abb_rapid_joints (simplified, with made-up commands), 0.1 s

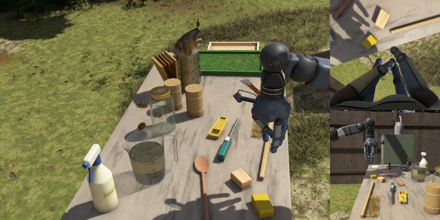R joints -6 41 75 -1 -115 162, 503 56 183, 1 0 -100, -91 -42 -1, 0, tips 0 21 137, 25 4 156, -1 28 156, -25 3 156. Torso joints 534. Base. Camera 522 923 825, 25 -81 -52, -97 -24 -10
MoveAbsJ [-6.4,41.0,74.7,-0.7,-115.2,161.9], v10, fine, tool0;
g_MoveTo 0.0;
Set_thumb [0.0,21.4,136.7];
Set_index [24.7,4.2,155.7];
Set_middle [-0.9,28.5,156.3];
Set_ring [-24.7,2.7,155.7];
Set_torso [534.4];
Set_base [0.0,0.0,0.0];

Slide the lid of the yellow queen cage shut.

Set_thumb [0.0,6.9,144.7];
Set_index [20.1,0.6,121.2];
Set_middle [0.1,18.5,121.0];
Set_ring [-20.1,0.7,121.2];
